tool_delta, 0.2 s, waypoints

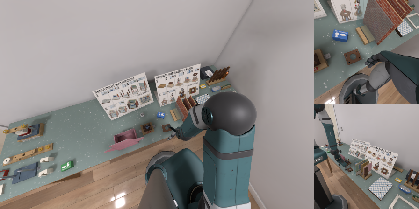R 109 803 156, -48 85 -23, 59 50 63, 76, tips 15 1 125, 24 92 126, 6 92 126. Base. Head 61 62. Camera 900, 0 89 46, 100 0 0

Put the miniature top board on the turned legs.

R504503503496495482499t500500500i500501500m500500500 B500500500
